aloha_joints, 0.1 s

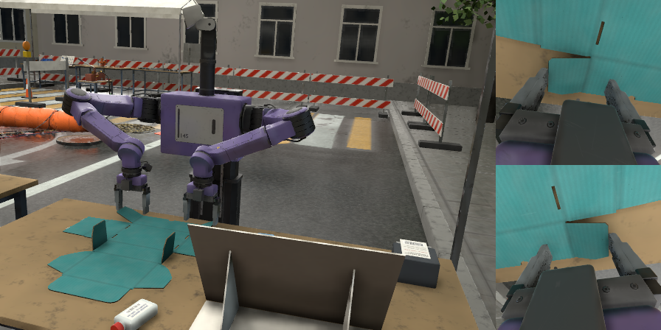R joints 103 44 59 121 -71 -78 97, 403 -140 825, 0 1 -100, -1 -100 -1, 94. L joints 103 40 60 119 -70 -77 97, 407 120 826, 0 -2 -100, -1 -100 2, 94. Torso joints 716. Base. Camera 1731 596 1388, -94 -23 -25, -25 97 6
[1.799, 0.700, 1.041, 2.073, -1.219, -1.344, 1.701, 1.00, 1.797, 0.772, 1.036, 2.106, -1.235, -1.365, 1.698, 1.00, 0.716, 0.000, 0.000, 0.000]

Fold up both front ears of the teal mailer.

[1.808, 0.731, 1.068, 2.086, -1.191, -1.313, 1.662, 1.00, 1.794, 0.808, 1.074, 2.120, -1.211, -1.342, 1.661, 1.00, 0.713, 0.000, 0.000, 0.000]
